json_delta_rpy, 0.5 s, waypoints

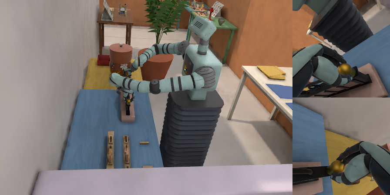R 467 -286 177, 0 1 -100, 72 -70 0, 25, tips 11 20 104, 18 59 106, 3 56 105. L 473 36 176, 0 1 -100, 96 27 0, 25, tips 14 -20 104, 19 -58 105, 3 -58 105. Base. Camera 595 1384 1113, -15 -82 -55, -99 12 9

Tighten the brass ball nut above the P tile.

{"right": {"position": {"x": -0.3, "y": 0.8, "z": -0.3}, "rotation": {"roll": 0.2, "pitch": 0.4, "yaw": 44.8}, "grip": 0.43, "thumb": {"thumb_x": 0.2, "thumb_y": -5.7, "thumb_z": 0.1}, "index": {"index_x": 0.0, "index_y": 4.5, "index_z": 0.0}, "middle": {"middle_x": 0.0, "middle_y": 5.1, "middle_z": 0.1}}, "left": {"position": {"x": -0.2, "y": -2.0, "z": -0.7}, "rotation": {"roll": -0.3, "pitch": -0.4, "yaw": 44.6}, "grip": 0.42, "thumb": {"thumb_x": 0.0, "thumb_y": 4.4, "thumb_z": 0.3}, "index": {"index_x": -0.4, "index_y": -5.3, "index_z": 0.1}, "middle": {"middle_x": 0.0, "middle_y": -4.6, "middle_z": 0.0}}, "base": {"forward": 0.1, "left": -0.1, "turn_left": 0.0}}
